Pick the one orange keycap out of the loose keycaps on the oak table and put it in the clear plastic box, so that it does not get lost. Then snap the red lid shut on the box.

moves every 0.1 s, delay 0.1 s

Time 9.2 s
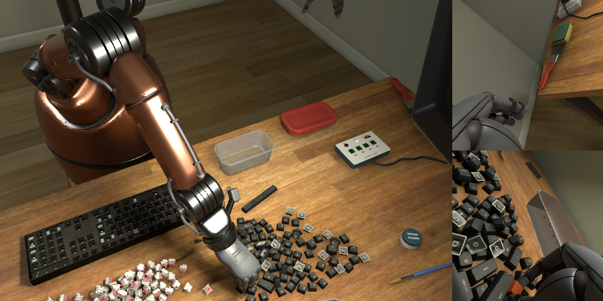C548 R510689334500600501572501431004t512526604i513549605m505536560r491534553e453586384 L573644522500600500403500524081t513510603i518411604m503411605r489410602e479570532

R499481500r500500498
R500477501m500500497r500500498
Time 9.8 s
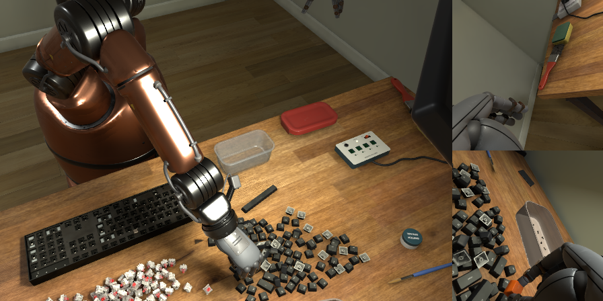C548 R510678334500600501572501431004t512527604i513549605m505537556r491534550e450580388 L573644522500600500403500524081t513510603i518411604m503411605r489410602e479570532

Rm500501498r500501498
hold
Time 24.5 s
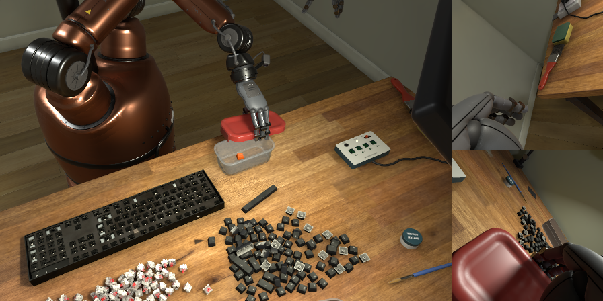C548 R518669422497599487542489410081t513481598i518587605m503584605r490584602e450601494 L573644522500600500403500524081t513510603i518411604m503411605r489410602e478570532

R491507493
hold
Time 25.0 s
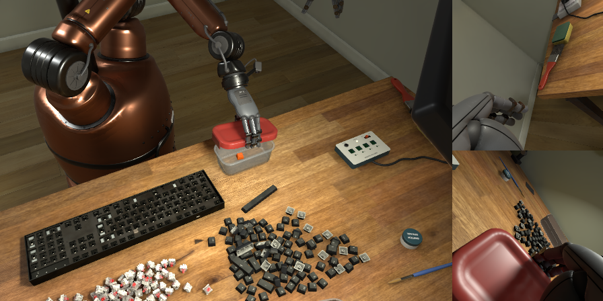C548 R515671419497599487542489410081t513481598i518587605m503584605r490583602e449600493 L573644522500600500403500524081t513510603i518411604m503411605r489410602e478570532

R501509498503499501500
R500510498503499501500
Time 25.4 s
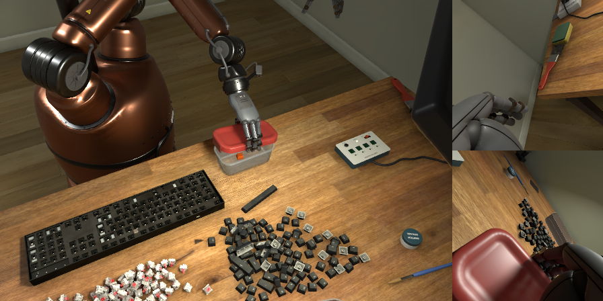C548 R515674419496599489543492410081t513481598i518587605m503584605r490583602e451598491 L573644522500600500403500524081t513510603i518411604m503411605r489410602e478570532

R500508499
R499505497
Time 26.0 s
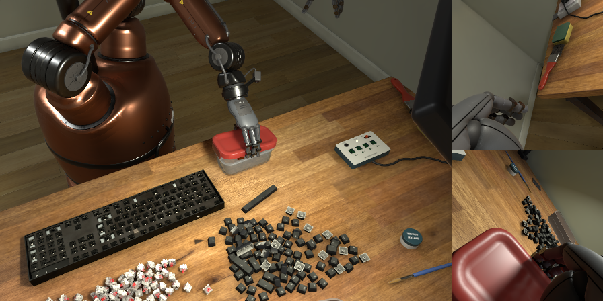C548 R515678417497599490543492410081t513481598i518587605m503584605r490583602e453599490 L573644522500600500403500524081t513510603i518411604m503411605r489410602e478570532

R498505496507500495500t498507503m501494501r500496501
R498506496507500496500
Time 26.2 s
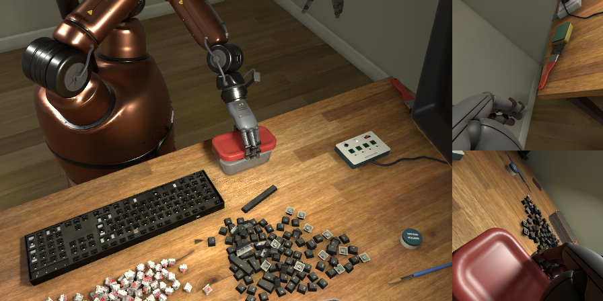C548 R515678417498600492543494410081t513481598i518587605m503584605r490583602e453596488 L573644522500600500403500524081t513510603i518411604m503411605r489410602e478570532

R499504497506500499500
R500504498506500500500
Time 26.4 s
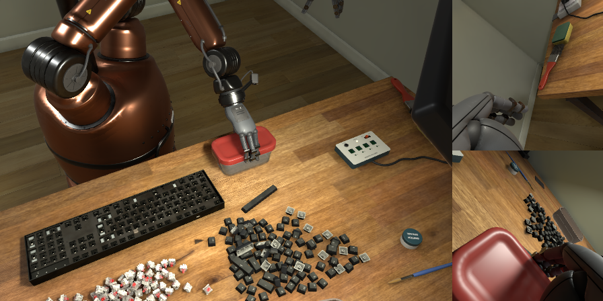C548 R514680416502600498543497410081t513480598i518587605m504583606r490583602e455591483 L573644522500600500403500524081t513510603i518411604m503411605r489410602e478570532

R500504498506500500500i499498500r500498500
hold
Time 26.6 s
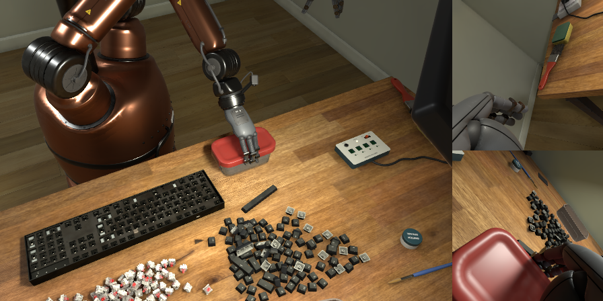C548 R514681416502600502543501410081t513480598i518587605m504583606r490583602e456588479 L573644522500600500403500524081t513510603i518411604m503411605r489410602e478570532

R499500500501500500500
hold
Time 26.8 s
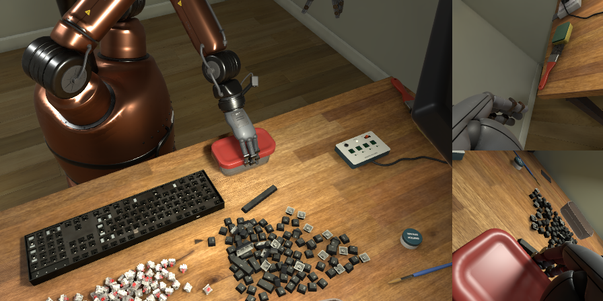C548 R514681415502600505543504410081t513480598i517586605m504583606r489583602e457586476 L573644522500600500403500524081t513510603i518411604m503411605r489410602e478570532

R500500500
Rt500512505i500498501m500493500r500496501
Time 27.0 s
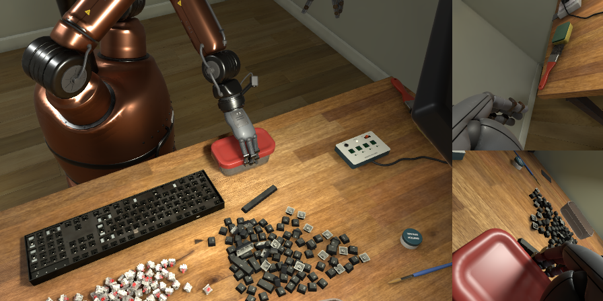C548 R514681415502600505543504410081t512480598i517586604m504583606r489583602e457586476 L573644522500600500403500524081t513510603i518411604m503411605r489410602e478570532

R500503500t500523507i500492502m500490500r500495501
R500505500t501532507i500486502m500486499r500493501
R500507500t501532507i500486502
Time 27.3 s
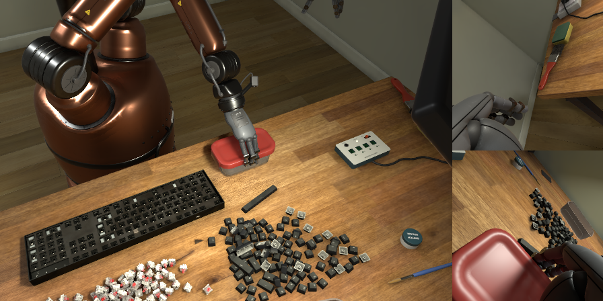C548 R514681415502600505543504410081t512481598i517585605m503583606r489583602e457586476 L573644522500600500403500524081t513510603i518411604m503411605r489410602e478570532

R500509499
R500511499t501533506i500485503m500487500r500495501
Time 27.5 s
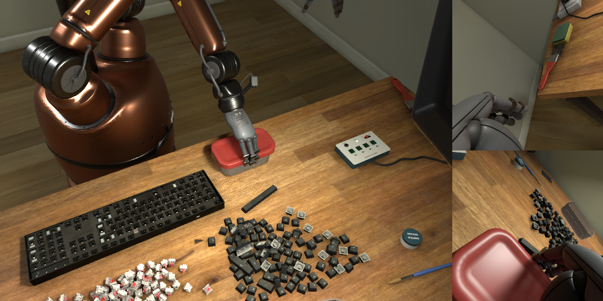C548 R514681416502600505543504410081t513482599i517584605m503583605r489583602e457586476 L573644523500600500403500524081t513510603i518411604m503411605r489410602e478570532

R500513499t501534505
hold
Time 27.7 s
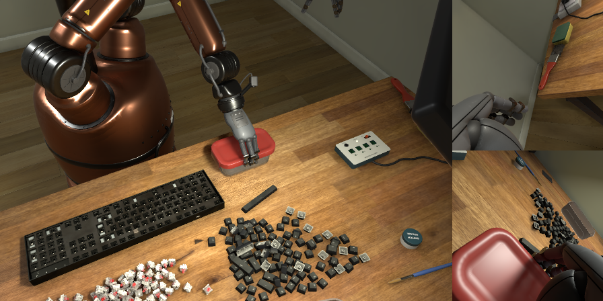C548 R514682416502600506544504410081t513483601i517585605m503584605r489584602e458586476 L573644523500600500403500524081t513510603i518411604m503411605r489410602e478570532

hold
hold
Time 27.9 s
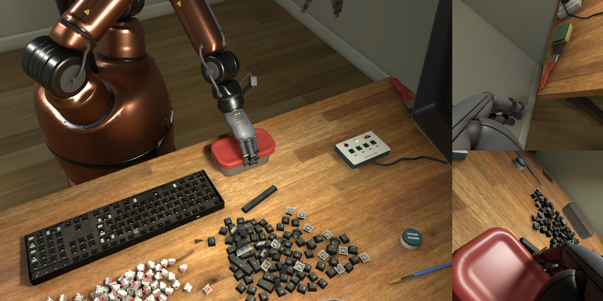C548 R514682416502600506544504410081t513483601i517587605m503584605r489584602e458586475 L573644523500600500403500524081t513510603i518411604m503411605r489410602e478570532

R501509498t500527505i500486503m501488500r501495501
R501504498t500522504i500489502m501489500r501496501
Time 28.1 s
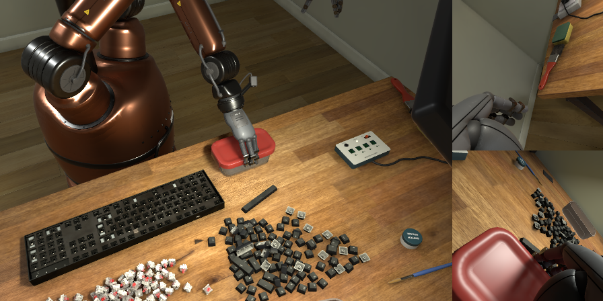C548 R514682416502600506544505410081t513483601i517587605m503584605r489585602e458586475 L573644523500600500403500524081t513510603i518411604m503411605r489410602e479571532

R501501498t500519504i500491502m501490500
R500497498t500516504i500493502r500497501
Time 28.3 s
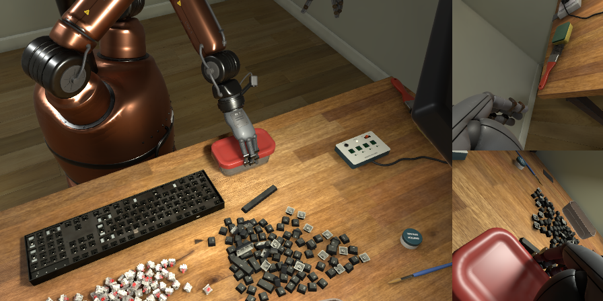C548 R514681416502600506544505410081t513484601i517587605m503585605r489585602e457585475 L573644523500600500403500524081t513510603i518411604m503411605r489410602e479571532

R500495499t499513502
R500494500t496510502m500489500
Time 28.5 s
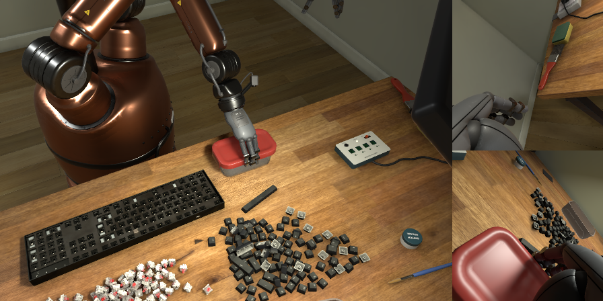C548 R514681415501600506543505410081t515486602i517588604m503586605r490586602e457585476 L573644522500600500403500524081t513510603i518411604m503411605r489410602e479571532

Rt495509501r500497501
Rt495508501 L500500500
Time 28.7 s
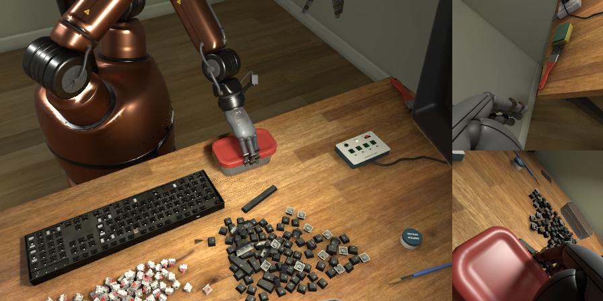C548 R514680415502600506543504410081t516486602i517589604m503586605r489586602e456585476 L573644522500600500403500524081t513510603i518411604m503411605r489410602e478571532

Ri500492502m500490500
Rt497507501
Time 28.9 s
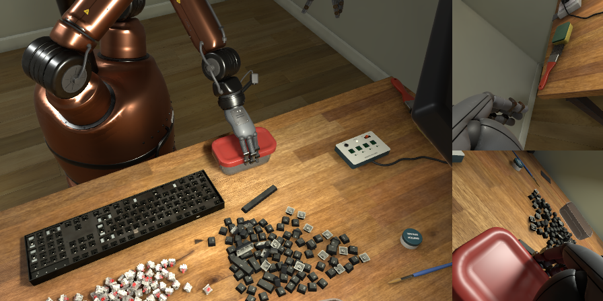C548 R514679415502600505543504410081t514486601i517589604m503585605r489586602e456585477 L573644522500600500403500524081t513510603i518411604m503411605r489410602e479571532

Rr501498500
R500502500
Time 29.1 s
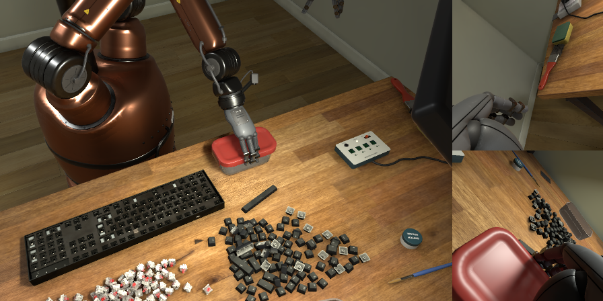C548 R514679415502600505543504410081t513486601i517588604m503585605r489586602e456585477 L573644522500600500403500524081t513510603i518411604m503411605r489410602e479571532

R500505500
R500505500
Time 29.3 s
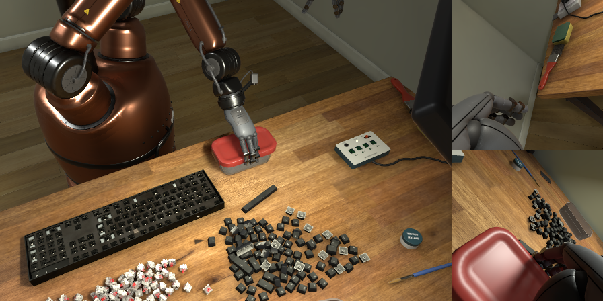C548 R514680416502600505543504410081t513486601i517588604m503585605r490586602e456586477 L573644522500600500403500524081t513510603i518411604m503411605r489410602e479571532

R500503500
hold
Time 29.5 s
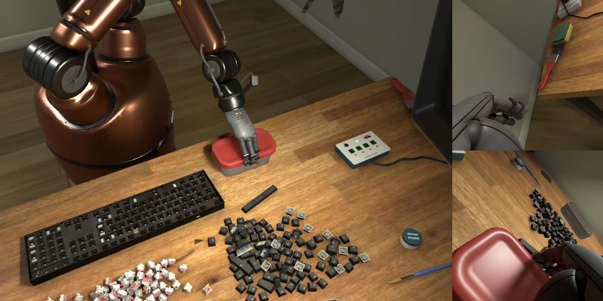C548 R514681415502600505543504410081t513486601i518588604m503585605r490586602e457586476 L573644522500600500403500524081t513510603i518411604m503411605r489410602e479571532

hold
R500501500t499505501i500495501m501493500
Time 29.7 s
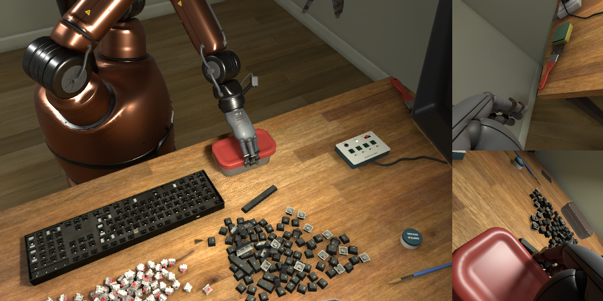C548 R514681415502600505543504410081t513486601i517588604m503585605r490586602e457586476 L573644522500600500403500524081t513510603i518411604m503411605r489410602e479571532

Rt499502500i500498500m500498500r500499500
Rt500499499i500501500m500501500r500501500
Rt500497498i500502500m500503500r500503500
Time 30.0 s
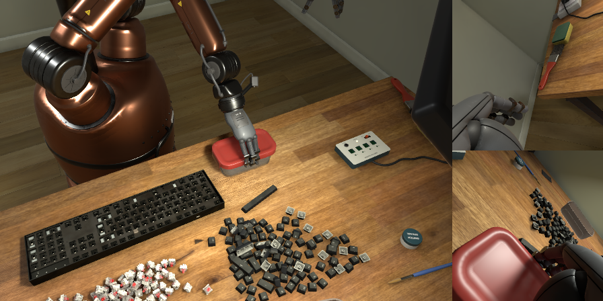C548 R514681415502600505543504410081t513485600i518588604m503586605r490586602e457586476 L573644522500600500403500524081t513510603i518411604m503411605r489410602e479571532

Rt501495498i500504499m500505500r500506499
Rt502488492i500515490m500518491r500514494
